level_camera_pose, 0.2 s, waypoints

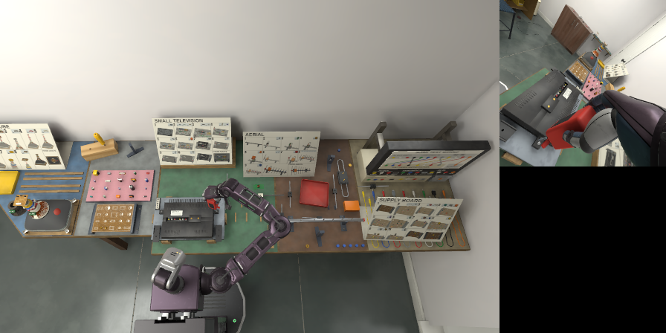R -159 1428 512, 1 100 7, -100 1 8, 34, tips 24 18 104, 16 66 105, 2 63 105, -11 60 102, -23 59 92. Base. Camera 2472, 1 90 43, 100 -1 0
R460857378501600507400501508034t500500500i500500500m500500500r500500500l500500500 B500500500

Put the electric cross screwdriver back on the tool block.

R460857378501600506400501508019t493532487i501476494m502490496r500498500
